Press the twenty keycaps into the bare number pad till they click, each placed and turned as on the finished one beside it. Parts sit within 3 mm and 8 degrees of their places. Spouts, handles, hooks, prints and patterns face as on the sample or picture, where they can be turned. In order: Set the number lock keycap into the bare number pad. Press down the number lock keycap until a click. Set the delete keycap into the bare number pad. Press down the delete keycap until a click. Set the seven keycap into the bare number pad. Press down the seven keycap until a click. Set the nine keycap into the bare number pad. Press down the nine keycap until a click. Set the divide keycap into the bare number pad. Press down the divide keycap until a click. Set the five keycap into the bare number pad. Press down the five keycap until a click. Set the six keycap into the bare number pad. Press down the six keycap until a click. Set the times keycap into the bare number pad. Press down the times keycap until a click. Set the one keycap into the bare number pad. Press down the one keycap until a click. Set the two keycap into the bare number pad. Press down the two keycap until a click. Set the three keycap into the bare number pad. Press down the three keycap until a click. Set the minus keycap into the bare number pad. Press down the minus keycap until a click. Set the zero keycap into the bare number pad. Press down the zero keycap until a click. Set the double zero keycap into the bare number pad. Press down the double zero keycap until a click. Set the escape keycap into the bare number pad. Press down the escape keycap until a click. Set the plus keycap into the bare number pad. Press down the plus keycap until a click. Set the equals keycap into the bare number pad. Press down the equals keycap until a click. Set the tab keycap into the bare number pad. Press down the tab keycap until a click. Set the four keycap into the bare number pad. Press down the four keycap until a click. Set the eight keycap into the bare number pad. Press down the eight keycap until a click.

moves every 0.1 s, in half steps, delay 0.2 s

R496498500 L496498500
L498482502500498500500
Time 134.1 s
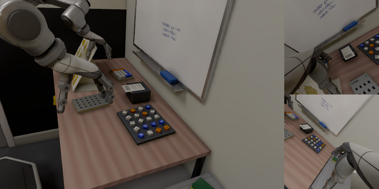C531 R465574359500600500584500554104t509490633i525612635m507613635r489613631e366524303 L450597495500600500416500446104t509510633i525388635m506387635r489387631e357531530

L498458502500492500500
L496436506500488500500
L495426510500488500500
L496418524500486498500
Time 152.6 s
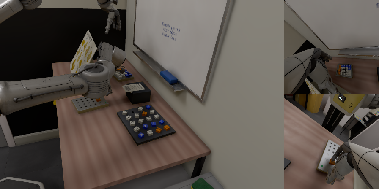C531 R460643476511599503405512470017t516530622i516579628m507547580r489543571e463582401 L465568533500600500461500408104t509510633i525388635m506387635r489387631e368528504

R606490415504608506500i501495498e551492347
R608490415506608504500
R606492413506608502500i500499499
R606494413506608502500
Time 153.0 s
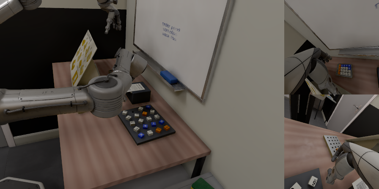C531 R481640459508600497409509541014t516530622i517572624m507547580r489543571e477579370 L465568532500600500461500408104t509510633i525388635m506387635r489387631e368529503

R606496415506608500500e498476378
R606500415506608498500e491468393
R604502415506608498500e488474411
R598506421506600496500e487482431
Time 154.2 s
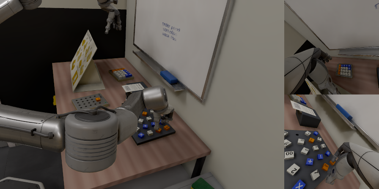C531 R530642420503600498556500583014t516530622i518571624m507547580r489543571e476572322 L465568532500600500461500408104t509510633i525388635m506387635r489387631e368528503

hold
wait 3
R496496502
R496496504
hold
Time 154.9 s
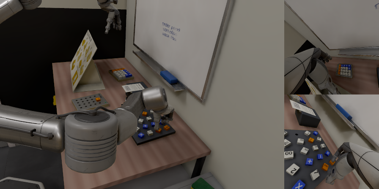C531 R530642420504600498556500583014t516530622i518571624m507547580r489543571e476572322 L465568532500600500461500408104t509510633i525388635m506387635r489387631e368528503

hold
hold
R494520504
R492538505498502500500t500502500i500498500
R494538504t501505500i501495500
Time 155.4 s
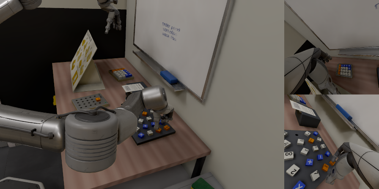C531 R530642421504600498556500583014t516530622i518571624m507547580r489543571e476572322 L465568532500600500461500408104t509510633i525388635m506387635r489387631e368528503

R498520502t501505500
Rt501505500i501495500
R496498500t501505500i500495500
Rt500502499i500499499
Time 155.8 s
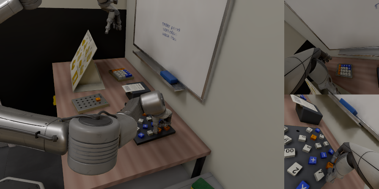C531 R530649421503600497556501583008t517534622i518568624m507547580r489543571e477576324 L465568532500600500461500408104t509510633i525388635m506387635r489387631e368528503

Rt500504499i500497498m500500498r500500498
Rt500503498m500500496r500500497
Rt500504499i500496499r500500497
Rt500504499i501496499m500500497r500500497
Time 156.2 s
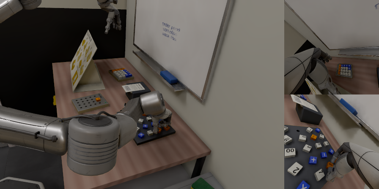C531 R530649421504600497556500583005t517535622i518566623m507547579r489543571e477576323 L465567532500600500461500408104t509510633i525388635m506387635r489387631e368528503

R498492500m500500497r500500497
R498482500m500500497r500500497
R498466502
R492452505502502500500t500504499m500500498r500501498
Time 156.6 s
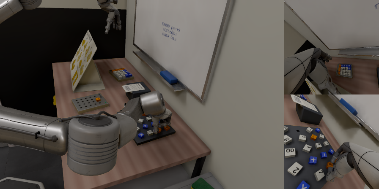C531 R530649421503600497556501583005t517535622i519566624m507547575r489544567e477576323 L465568532500600500461500408104t509510633i525388635m506387635r489387631e368528503

R465446520502506500500
R435446540500512500500
R410460558500516500500e506490526
R397474569502518502500e509498541
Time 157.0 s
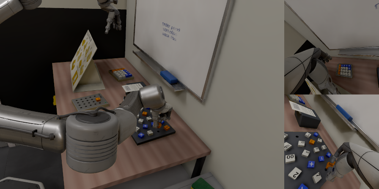C531 R527641423503600498558500581005t517535622i519566624m507547572r489544564e477572322 L465568532500600500461500408104t509510633i525388635m506387635r489387631e368528503

R391486571502520502500
R391492571502520502500
R391494571502520500500
R389498570502520500500
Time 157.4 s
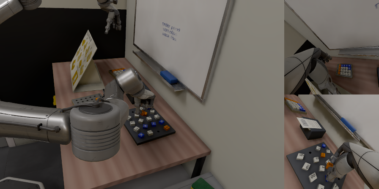C531 R507635436502600499568499573005t517535622i519566624m507547572r489545564e478572329 L465568532500600500461500408104t509510633i525388635m506387635r489387631e368529503

R389502570502520500500e507520597
R391506571502520500500e500518608
R391510571502520500500e492524616
R393512569504520500500e486526619
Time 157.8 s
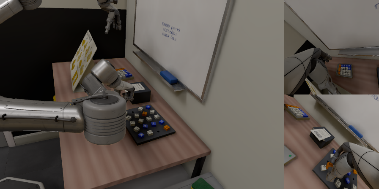C531 R484634451502600500578498562005t517535622i519566624m507547572r489545564e480576346 L465567532500600500461500408104t509510633i525388635m506387635r489387631e368528503

R402514561502518502500
R418516552502514502500
R443518536502508500500
R467516520500506500500
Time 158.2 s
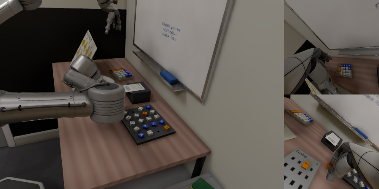C531 R463637465502600502587497550005t517535622i519566624m507547572r489545564e477580370 L465568533500600500461500408104t509510633i525388635m506387635r489387631e368529503

R485510507500502500500
hold
hold
hold
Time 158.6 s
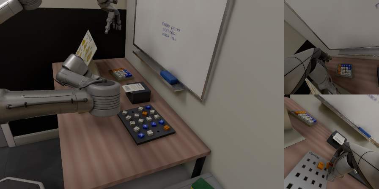C531 R454640471502600502589497546005t517535622i519566624m507547572r489545564e474584380 L465568533500600500461500408104t509510633i525388635m506387635r489387631e368529503

R498498498
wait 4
R500498498
R500498496
hold
hold
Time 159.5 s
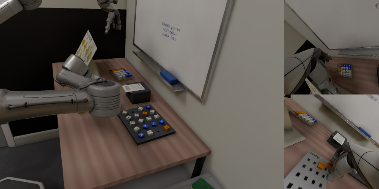C531 R454641471502600502589497546005t517535622i519566624m507547572r489545564e474584379 L465568533500600500461500408104t509510633i525388635m506387635r489387631e368529503

hold
R500512500500502502500
R500524500502504504500
R498524498
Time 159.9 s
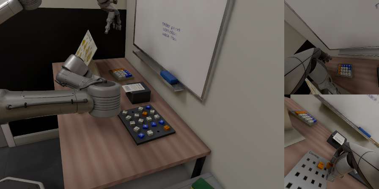C531 R454641470502600503589497546005t517535622i519566624m507547572r489545564e474584379 L465568533500600500461500408104t509510633i525388635m506387635r489387631e368529503

R498514498
R498510498
R500508498
hold
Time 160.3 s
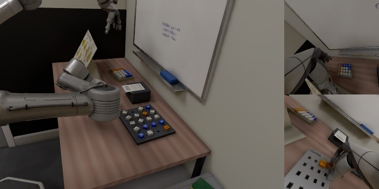C531 R454645470500600503589499545005t517535622i519566624m507547572r489545564e474588379 L465568533500600500461500408104t509510633i525388635m506387635r489387631e368529503

hold
hold
R498498500t500502499i500498499
R498500500t500499500i500499500
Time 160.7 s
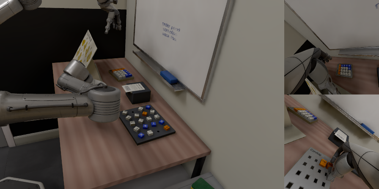C531 R454646470500600503589499545005t517535623i519566624m507547572r489545564e474589379 L465568533500600500461500408104t509510633i525388635m506387635r489387631e368529503

R498498498i500501500
R498496498t500499500
R498492498t500498500i500502500
R498488498t499495500i499505500m500500504r500499504
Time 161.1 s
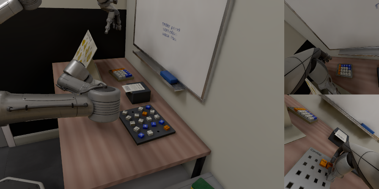C531 R454647470500600503589499545006t517535622i519566624m507547572r489545564e474589379 L465568533500600500461500408104t509510633i525388635m506387635r489387631e368529503

R494486496496500506500i499504500m500500506r500499505
R489486491491500511500m500500506r500499505
R485492487489500513500t500499500m500500504r500500504
R485502487489500515500
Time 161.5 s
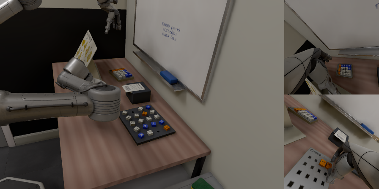C531 R454645470497600501589502545012t516530622i518571624m507547576r489543568e474588379 L465568533500600500461500408104t509510633i525388635m506387635r489387631e368529503

R491512491491500509500m499500502
R496518496e498508504
R498524498m500500501e498510504
R496528498
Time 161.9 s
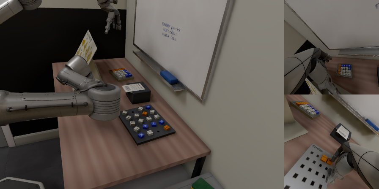C531 R451646468490599495589512544013t516530622i518571624m507547580r489544571e474587379 L465568533500600500461500408104t509510633i525388635m506387635r489387631e368529503

R496526498
Ri499505504
Ri498507505
Ri498508506
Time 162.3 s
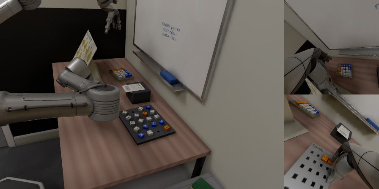C531 R452648468491599496589510544011t516530622i519567620m507547580r489544571e474588379 L465567532500600500461500408104t509510633i525388635m506387635r489387631e368529503

R494516496i498509507
R496498496i498510508
R505480490i497511508
R530472472i498511506
R558470450500502498500
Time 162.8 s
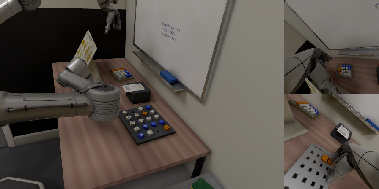C531 R451647468490599496589511544011t516530622i518568622m507547580r489544571e474587379 L465568533500600500461500408104t509510633i525388635m506387635r489387631e368529503

R579474433500504496500i501497498e522476421
R589480426500504496500i501494496e520472413
R593486426500504496500i501494497
R593490426500504494500i500497498
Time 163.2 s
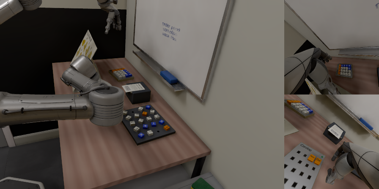C531 R462642459491600495590510543016t516530622i517577627m507547580r489544571e478583367 L465568533500600500461500408104t509510633i525388635m506387635r489387631e368529503

R593492426500504494500
R593496424500504494500
R593496424500504494500e493486423
R593498424500504494500e493482425
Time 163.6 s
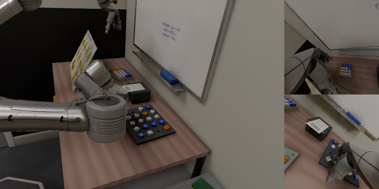C531 R482640444494600496591507541013t516530622i518572624m507547580r489544571e480580347 L465568533500600500461500408104t509510633i525388635m506387635r489387631e368529503

R593500426500504494500
R591504426498504494500
R583506434500504494500
R570508445500502494500
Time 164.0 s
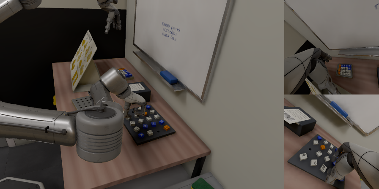C531 R503640428498600496592503538013t516530622i518572624m507547580r489544571e478577330 L465567532500600500461500408104t509510633i525388635m506387635r489387631e368528503

R547510461500502496500
R528508478
R511504491
R500500498500500498500
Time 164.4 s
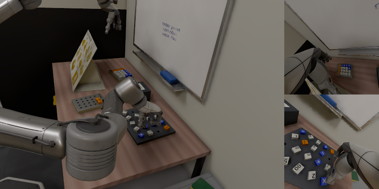C531 R518642416501600496593501536013t516530622i518572624m507547580r489544571e476577321 L465567532500600500461500408104t509510633i525388635m506387635r489387631e368528503

hold
hold
hold
hold
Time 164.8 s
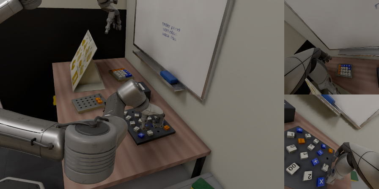C531 R520642415502600496593500536013t516530622i518572624m507547580r489544571e476577320 L465568532500600500461500408104t509510633i525388635m506387635r489387631e368528503

hold
R496498504
hold
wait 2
R496518504
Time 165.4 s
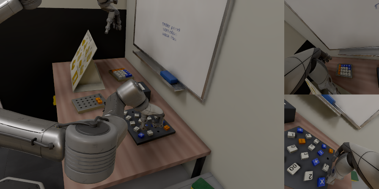C531 R520643415502600496593500536013t516530622i518572624m507547580r489544571e476578321 L465568532500600500461500408104t509510633i525388635m506387635r489387631e368528503

R495536508t500502500i500498500
R496536506t501505500i501495500e505518514
R498520502t501505500i501495500
R498506500t501505500i501495500
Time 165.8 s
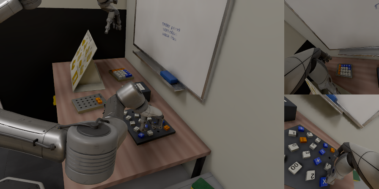C531 R519646416501600496593500536013t516530622i518571624m507547580r489544571e477580322 L465567532500600500461500408104t509510633i525388635m506387635r489387631e368528503

Rt500502500i500495500
Rt500503499i500497499m500500499
Rt500504499i500497498m500500497r500500497
Rm500500496
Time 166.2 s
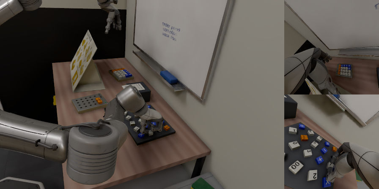C531 R519649416502600496593500536006t517535623i518566624m507547580r489544571e477581322 L465567532500600500461500408104t509510633i525388635m506387635r489387631e368529503

Rt501506499i501496499r500500497
Rm500500497r500500497
R498492500m500500497r500500497
R498484500
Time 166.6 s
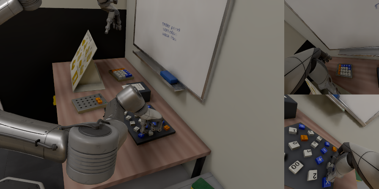C531 R519649416502600496593500536005t517535622i518566624m507547576r489544568e477581322 L465568532500600500461500408104t509510633i525388635m506387635r489387631e368529503

R496468500i500495498m500501497r500501498
R492452505
R466446526
R438448550500498500500
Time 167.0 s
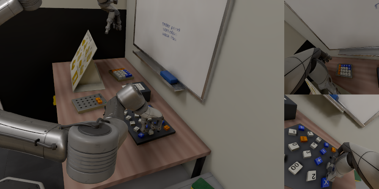C531 R519646416501600496593500536005t517536623i518566624m507547573r489544565e477579322 L465568532500600500461500408104t509510633i525388635m506387635r489387631e368529503

R417462570500496500500e514492553
R404474580502496500500e513496571
R398484583502496500500
R398490583502496500500
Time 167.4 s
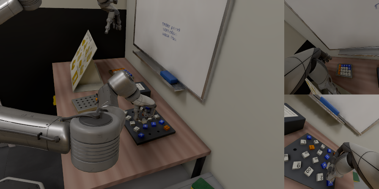C531 R509637425502600497593500537005t517536623i518566624m507548572r489545564e478576328 L465567532500600500461500408104t509510633i525388635m506387635r489387631e368529503

R400492583502496500500
R400496583502496500500e503514600
R398500583502496500500t500504498r500501499e497510606
R398500583502496500500e489510607
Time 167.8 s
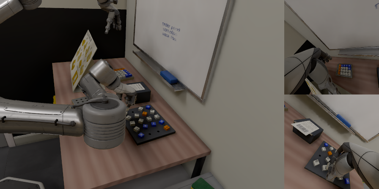C531 R488634443502600498592499540005t517536623i518566624m507548572r489545564e480578345 L465568532500600500461500408104t509510633i525388635m506387635r489387631e368528503

R398502583502496500500e482514611
R400506581504496500500e474522610
R400510581504496500500e469524606
R402508579504496500500e460520608
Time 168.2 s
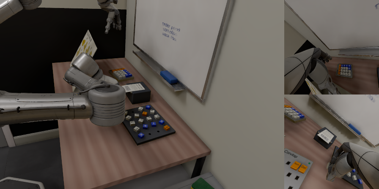C531 R467635460502600500591498542005t517536622i518566624m507548572r489546563e478580367 L465567533500600500461500408104t509510633i525388635m506387635r489387631e368529503

R409516572502496500500e459518595
R424514561502496500500
R447516540
R470514522t499504499i501494497
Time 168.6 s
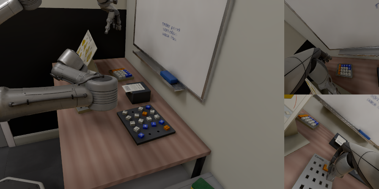C531 R446637477502600502589497545005t517536622i518566624m507548572r489546563e470584389 L465568533500600500461500408104t509510633i525388635m506387635r489387631e368529503

R487508509t499504499
R496502500502500500500t499504499
Rt500505498i501495498
Rt500505498
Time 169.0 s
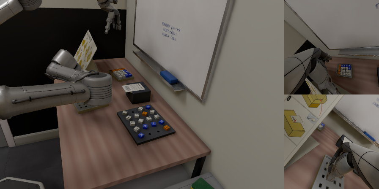C531 R439641484502600502589497545005t517535623i518566624m507548572r489546563e465586397 L465568533500600500461500408104t509510633i525388635m506387635r489387631e368529503

Rt500505498
Rt500505498
Rt500505498
Rt500505499
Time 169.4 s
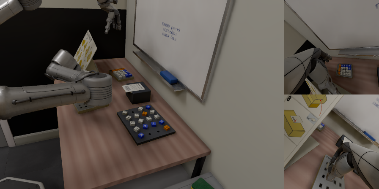C531 R439641484502600502589497545005t517535623i519566624m507548572r489546563e465587397 L465568533500600500461500408104t509510633i525388635m506387635r489387631e368529503

Rt500505499
Rt500505499
R500498498t500505498
R502498496t500505498
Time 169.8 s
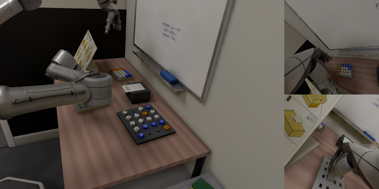C531 R439641484502600502589497545005t517535623i519566624m507548572r489546563e465587397 L465568533500600500461500408104t509510633i525388635m506387635r489387631e368529503

Rt500505498
Rt500505498
Rt500505498
Rt500505498
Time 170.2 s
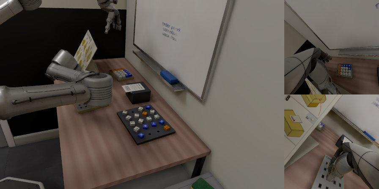C531 R439641483502600502589497545005t517535623i519566624m507548572r489546563e466587397 L465568533500600500461500408104t509510633i525388635m506387635r489387631e368529503

R498506498t500505498 Le506498502
R498520500502500502500t500505498
R498524502t500505499
R498520500t500505499
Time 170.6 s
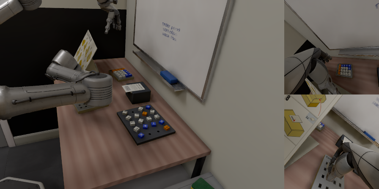C531 R439641483502600502589497545005t517535622i519566624m507548572r489546563e466587397 L465568533500600500461500408104t509510633i525388635m506387635r489387631e368529503

R498512498502500500500t500505499
R498508498t500505498
R498506498t500505498
Rt500505498
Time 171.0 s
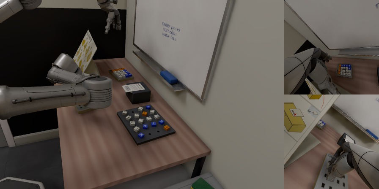C531 R439646484501600503589497545005t517535623i519566624m507548572r489546563e465589396 L465568533500600500461500408104t509510633i525388635m506387635r489387631e368528504

Rt500505498
Rt500505498
Rt500505498
Rt499503499i500498499
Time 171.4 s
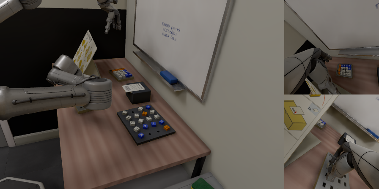C531 R439647484501600504589497545005t517535623i519566624m507548572r489546563e465590396 L465568533500600500461500408104t509510633i525388635m506387635r489387631e368528504

Rt500500501i500499500
Rt500499500i500501500
hold
R500494498t500498500i500502500
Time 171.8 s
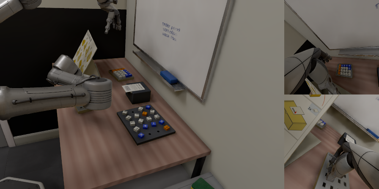C531 R439647484501600504589497545006t517535623i518566624m507548572r489546563e465590396 L465568533500600500461500408104t509510633i525388635m506387635r489387631e368528504

R500490498t499496500i499504500m500499504r500499504
R496488496498500504500t499496500i499504500m500499506r500499505
R491486491493500510500m500500506r500499505
R487488487489500513500m500500504r500499504
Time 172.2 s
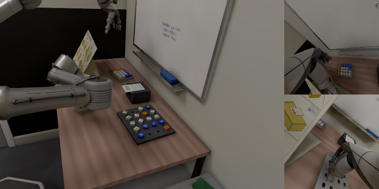C531 R439646484501600504589497545009t517533623i518568624m507547573r489545564e465590396 L465568533500600500461500408104t509510633i525388635m506387635r489387631e368528504

R485496483487500515500
R489506485489500513500m500500502
R495516492r500500501
R498522498
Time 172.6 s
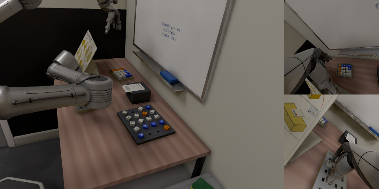C531 R436644481493600497589508545013t516530623i518571624m507547579r489544570e466589396 L465568533500600500461500408104t509510633i525388635m506387635r489387631e368528504

R498526498e498512500
R498528498i499503502
Ri499506504
R498522496i498509506
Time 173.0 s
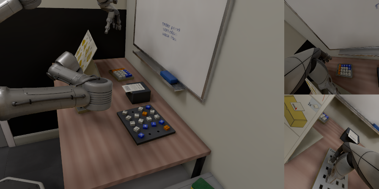C531 R436647481490599495589511545010t516530623i519566620m507547580r489544571e466590396 L465567533500600500461500408104t509510633i525388635m506387635r489387631e368528504

Ri498510507
Ri497512507
Ri497513508
Ri497515508
